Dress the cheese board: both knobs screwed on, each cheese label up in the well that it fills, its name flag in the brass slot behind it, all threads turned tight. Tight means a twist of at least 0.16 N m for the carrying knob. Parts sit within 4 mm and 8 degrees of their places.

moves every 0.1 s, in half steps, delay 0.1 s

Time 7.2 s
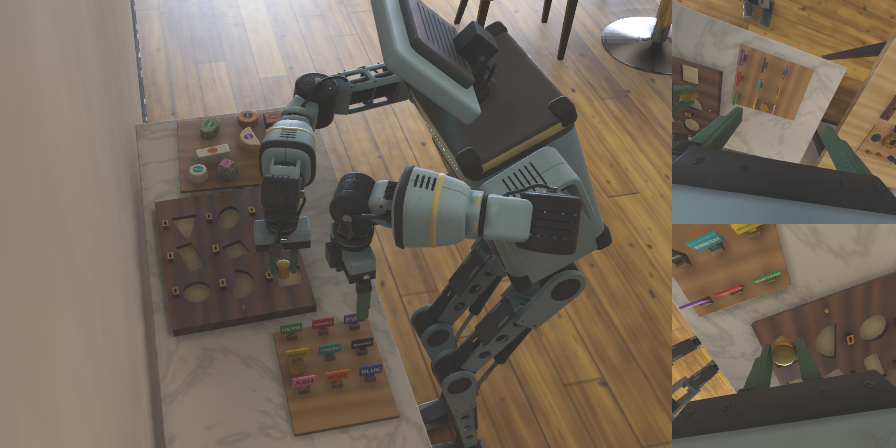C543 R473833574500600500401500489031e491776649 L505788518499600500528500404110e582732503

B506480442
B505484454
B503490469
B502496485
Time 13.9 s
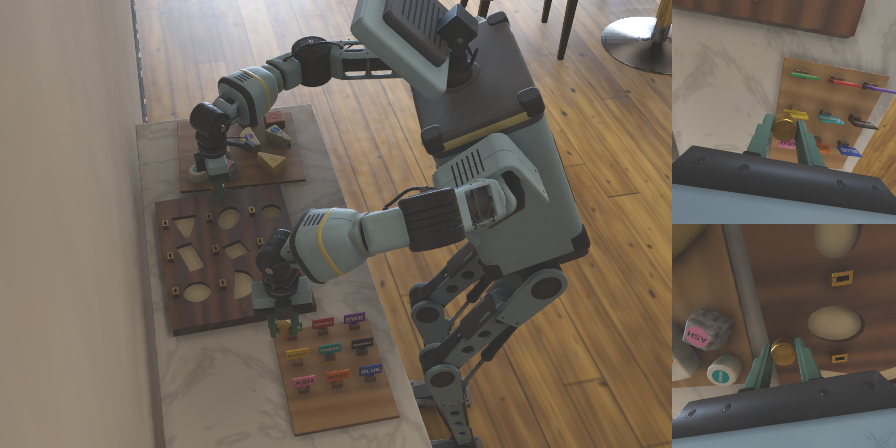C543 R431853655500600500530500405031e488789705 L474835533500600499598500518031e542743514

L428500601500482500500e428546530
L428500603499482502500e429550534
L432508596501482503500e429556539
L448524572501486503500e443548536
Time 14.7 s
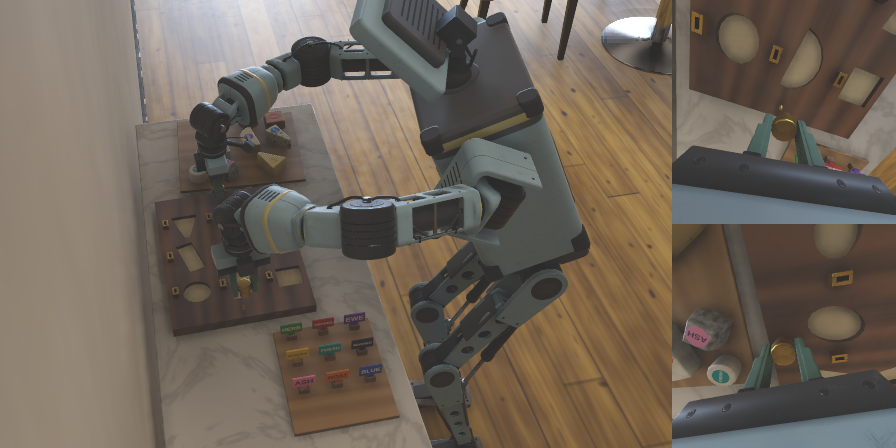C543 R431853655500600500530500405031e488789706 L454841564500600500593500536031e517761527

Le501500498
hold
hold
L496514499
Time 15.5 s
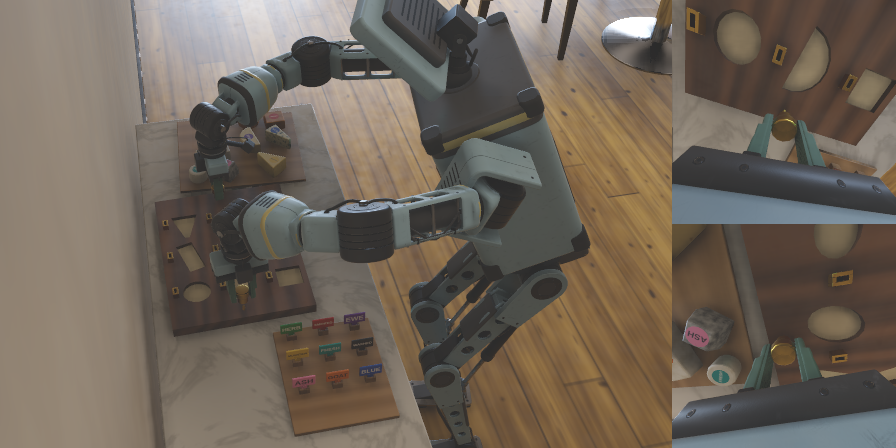C543 R431853655500600500530500405031e488789706 L453847563500600500593500536031e515764528

L500520500
L500516500
L500514500
L499508502
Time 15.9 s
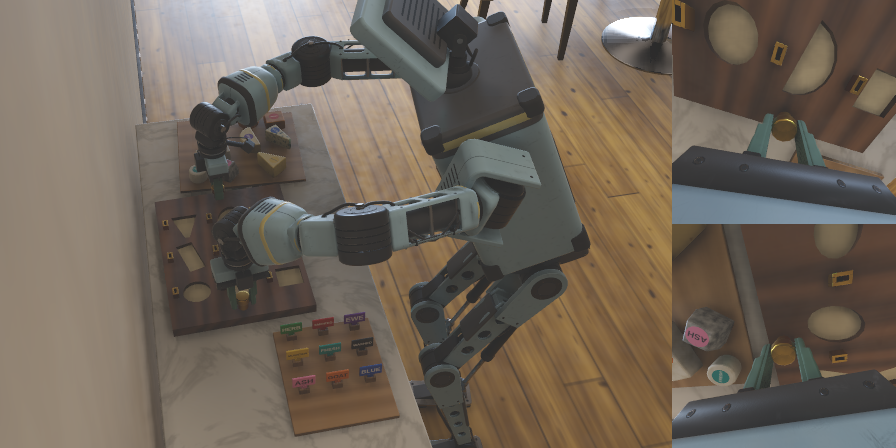C543 R431853655500600500530500405031e488789706 L453851563500600500593500536031e514766528

hold
hold
R500504500500542500500 L497500501500542500500
R500504500500586500500 L497500501500586500500
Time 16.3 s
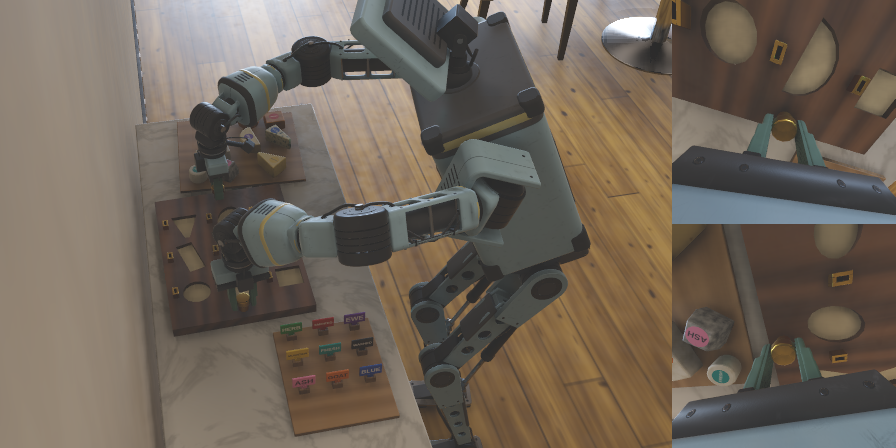C543 R431853655500600500527500404031e488789706 L453852563500600500594500533031e514766528

R501504498499606502500 L499500502502604501500
R501504498499608502500 L499500502503606499500
R501504498500608500500 L499498502501606498500
R501504498500606500500e501494498 L499498502500606500500
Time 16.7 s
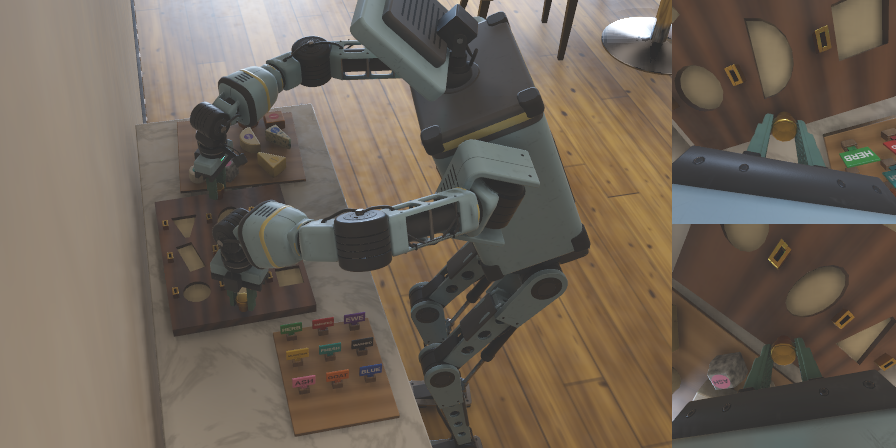C543 R431853655500600500453500412031e488789706 L452852563500600500591500459031e515768527

R501504498499608502500 L501498503500606500500
R500504496499608502500 L501498503501606498500
R500502496499608502500 L501498503501606498500e503516493
R500502496499608504500 L502498501501606498500
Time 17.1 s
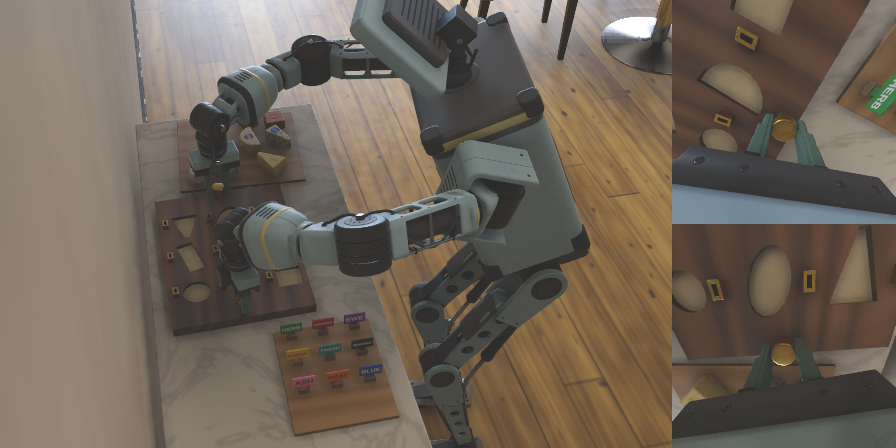C543 R431853656501600501404501471031e488788706 L452852564499600500536500407031e515770526

R498502495499608504500 L502498501501606498500
R498502495499608504500 L502498501501606498500
R497502497499608504500 L503498499501606498500
R495502496499606504500 L501498498501606498500
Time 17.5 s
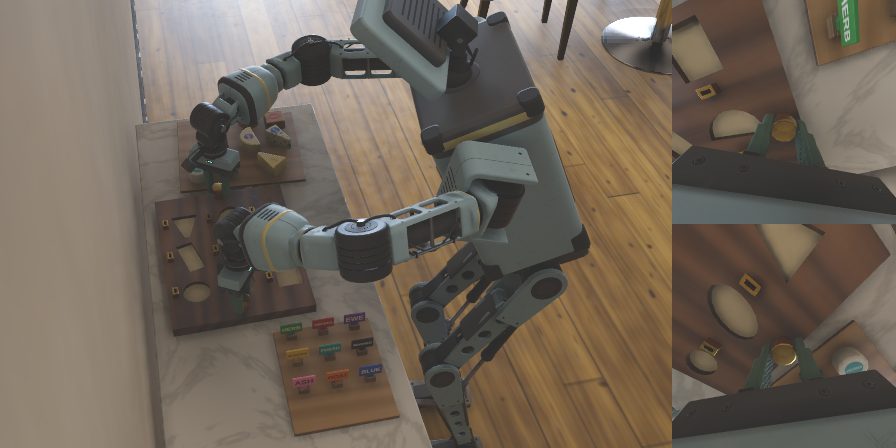C543 R431853656501600500417501556031e488788706 L452852564499600500451500413031e515773525

R495502496499608504500 L501498498501606498500
R495502496499608504500 L501498496501604498500e502512494
R494502498500608504500 L501498496501604498500
R494502498501608503500 L500498496501606498500
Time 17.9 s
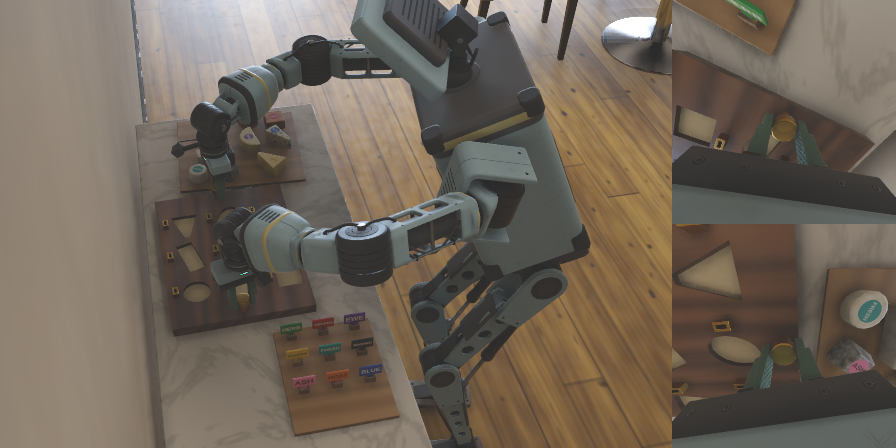C543 R432853655501600500471501596031e488789706 L453852564500600500407500463031e515774525

R494502498501608503500 L500498496500606500500
R494502498501608503500 L498498495500604500500
R494502500499608502500 L498498495498604499500e501512496
R494502500499608502500 L498498495498606499500
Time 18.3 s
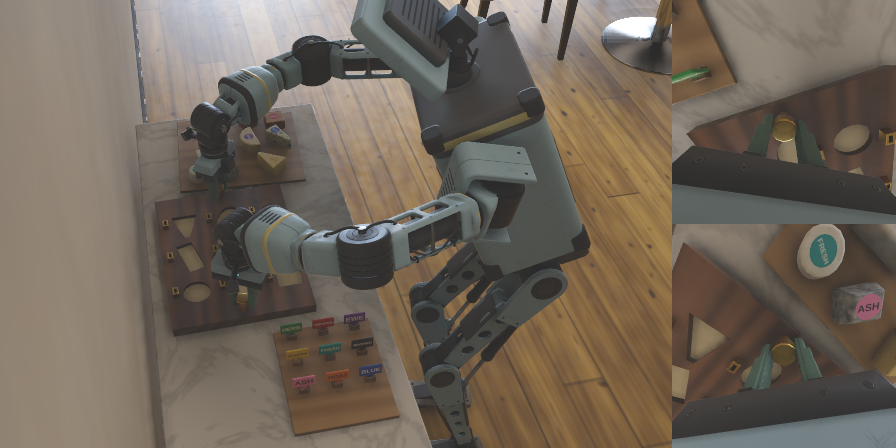C543 R432853655501600500548500588031e488789706 L453852564500600501408500539031e516775524

R496502500501608503500e499492497 L495496496500606500500
R496502500501608503500 L495496496500604500500
R496502500499608502500 L495496496499604502500
R496502500499608502500 L494496498499606502500
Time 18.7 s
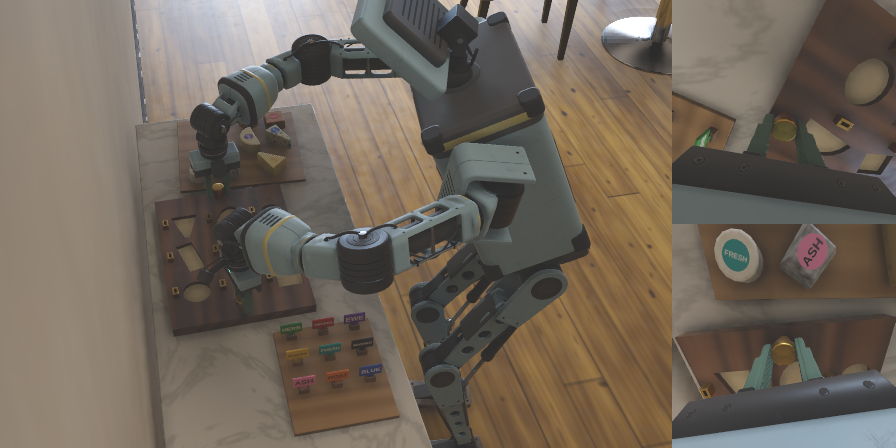C543 R431853655501600500596499528031e488788705 L453852564501600500462500592031e516777524

R497502501499608502500 L494496498499606502500
R497502501501600503500 L494496498499598502500e501506498
R497502501501562503500 L494496500499562502500
R497500501499524502500
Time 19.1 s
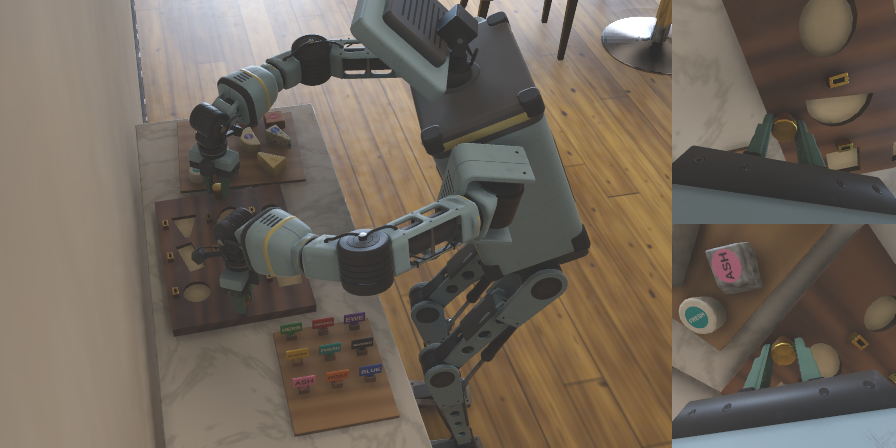C543 R431853655500600500589500454031e488788705 L453852563501600500535500594031e516778523

hold
hold
R499502502502498501511 L494498500502500501511
hold
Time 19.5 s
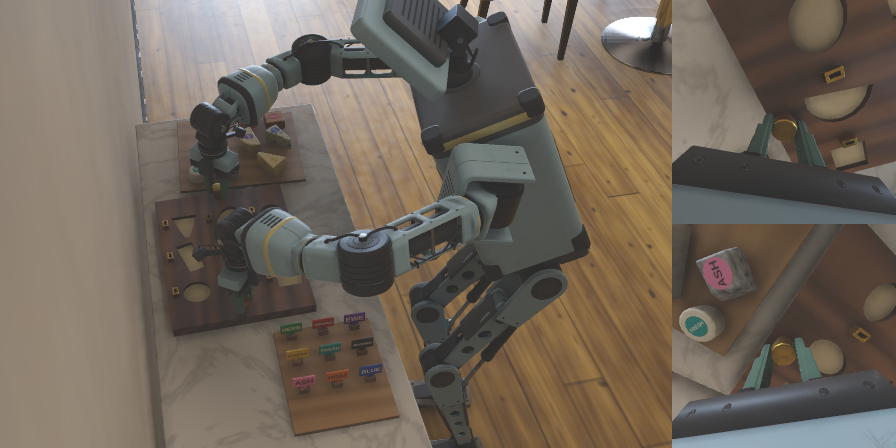C543 R431853655500600499588500452031e488788706 L453852563501600500536500593031e516778523

hold
L502500501
R501500498500494500500 L502500501499492502500
R500500500500458500500 L500500500497458501500
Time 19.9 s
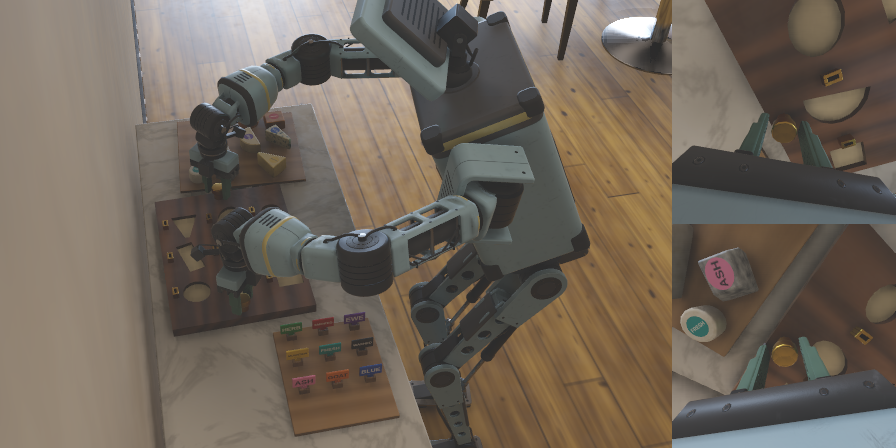C543 R431853655500600500589500454042e488788705 L452852564500600500535500594042e516778523

R500500500500418500500 L500500500498420499500
R500500500500400500500 L500498500500400500500e500498500
R500500500501396498500 L500500500500396500500
R500498500501396498500 L501502498500396500500
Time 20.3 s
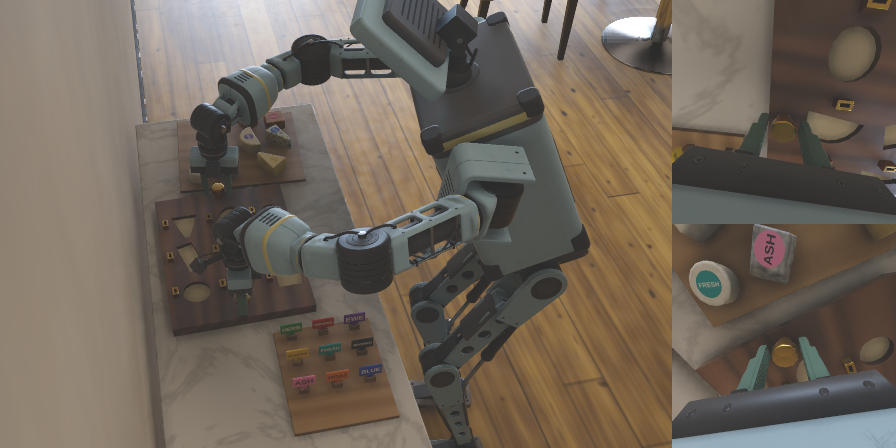C543 R431854655500600500600500510042e488788706 L453852564500600500478500598042e516777524

R499498497500396500500 L498498499499396502500
R500500500500396500500 L500500500500396500500e500500500
R500500500500396500500 L502500501500396500500
R500500500501396498500 L500502500500396500500
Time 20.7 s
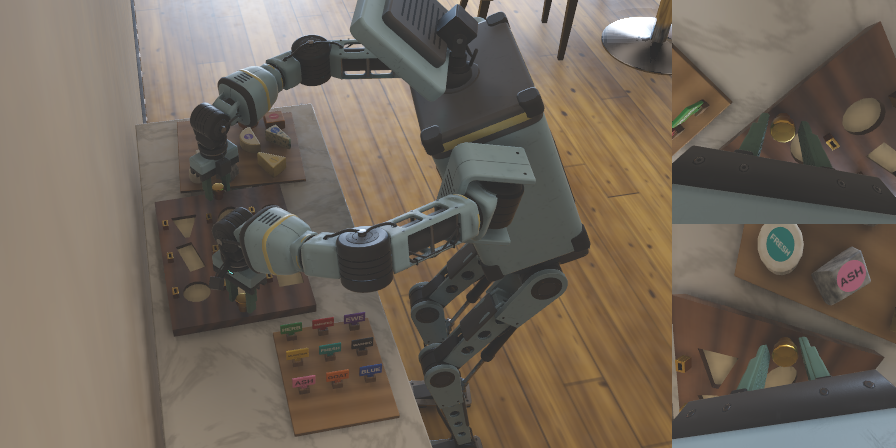C543 R431853655500600500565500576042e488788706 L453852563500600500416500555042e516776524

R500500500501396498500 L499500502500398500500
R500502500500396500500 L500500500500398500500
R500502500500396500500 L501498498500396500500
R500500500500394500500 L500500500500396500500e499496502
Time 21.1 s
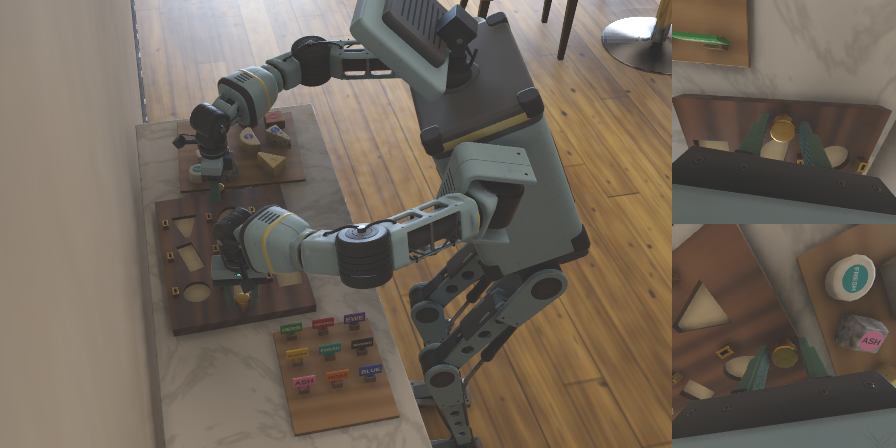C543 R431853655500600500493500600042e488789706 L452852564500600500402500482042e515775524

R500498500500396500500 L500500500498396499500
R500500500500396500500 L500502500498396499500
R500502500501396498500 L500500500500396500500
R500500500501396498500 L500498500500396500500e500500500
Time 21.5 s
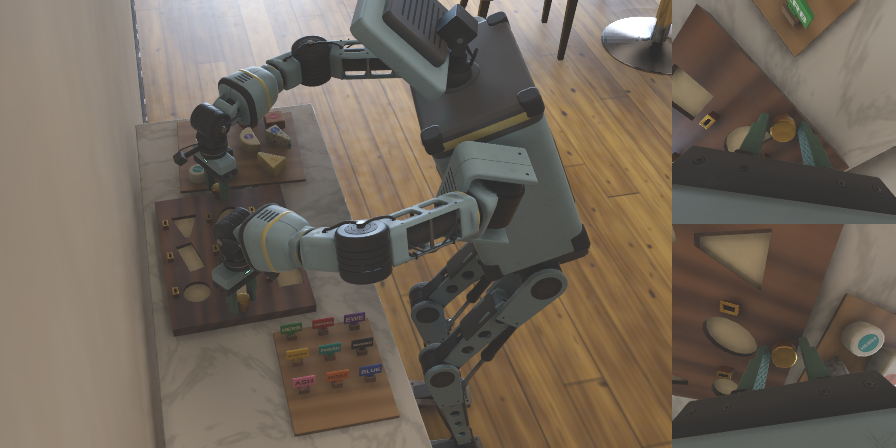C543 R431853655500600500425500566042e488789706 L452852564500600500442500418042e515773525

R501500498500396500500 L500500500500398500500
R500500500500396500500 L500502500500398500500
R499500502500396500500 L502500501500396500500
R500498500501396498500 L500498500500396500500
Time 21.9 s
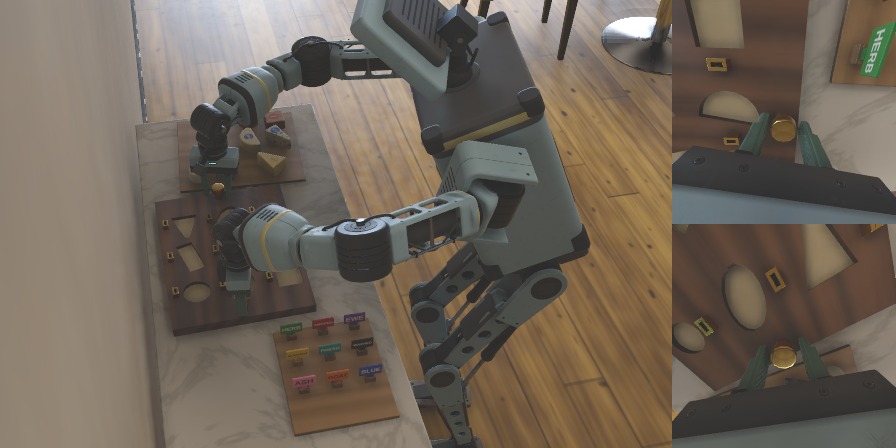C543 R431853655500600500400500496042e488789706 L452852564500600500515500401042e515772525

R500500500501396498500 L500500500500396500500
R501500498500396500500 L500502500500398500500
R500500500500396500500 L501500498498396499500e499496502
R500500500501396498500 L500498500498396499500
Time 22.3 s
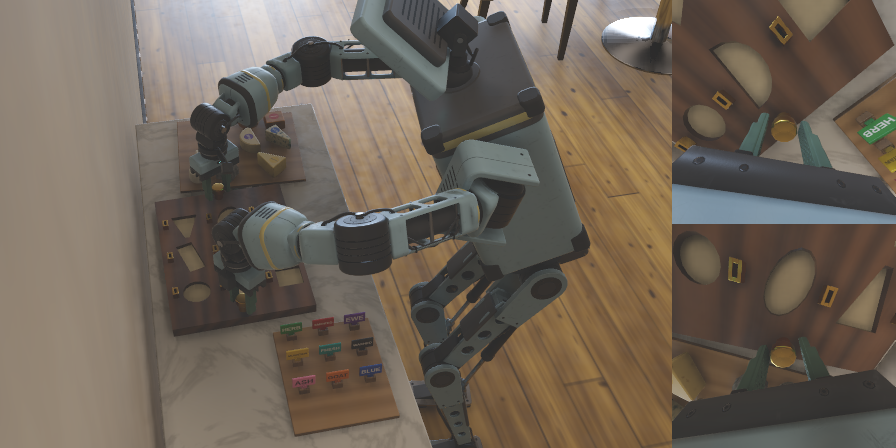C543 R431853655500600500432500427042e488789706 L452852564500600500579500439042e515769527

R500500500501402498500 L500500500500404500500
R498498499500438500500 L500498500499440502500
R500500500
R500500500500496500500 L500500500500496500500
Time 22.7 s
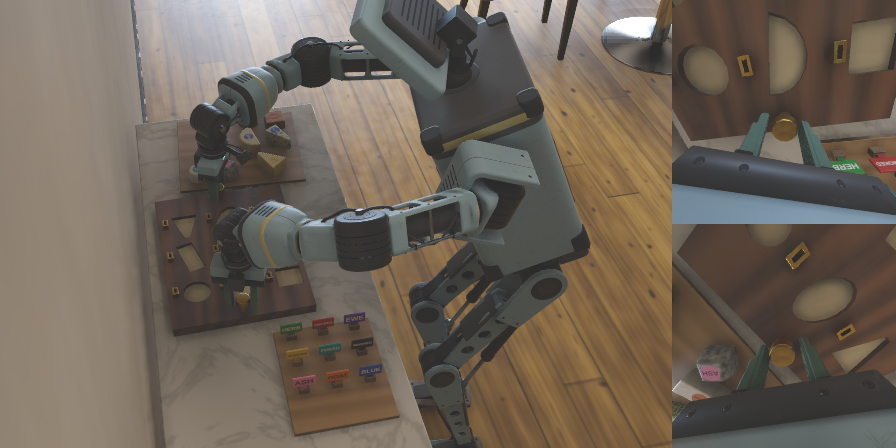C543 R431853655500600500481500402042e488790706 L453852563500600500600500490042e515768527

R500500500500500500460 L500500500500500500460
R500500500500500500460 L500502500500500500460
R500500500500500500461 L500500500500500500466
hold
